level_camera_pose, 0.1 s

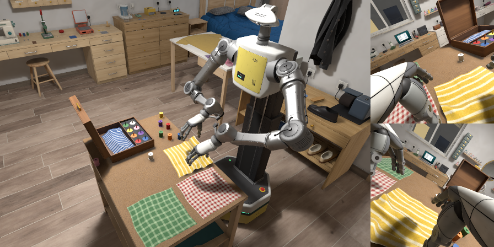R 62 951 1155, -18 97 -19, -86 -25 -44, 103, tips 9 -9 133, 25 111 135, 6 111 135, -12 111 131. L 90 944 973, -17 97 20, 89 6 45, 103, tips 9 8 134, 25 -111 135, 7 -111 136, -12 -111 131. Base. Camera 1054, 1 59 81, 100 -2 0
R516738539482597481414475456103t500500500i500500500m500500500r500500500 L523736493483597520589506545103t500500500i500500500m500500500r500500500 B500500500

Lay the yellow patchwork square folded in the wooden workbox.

R509738539491598485411485456104 L521738498488598515590504544103t500499500m500501500
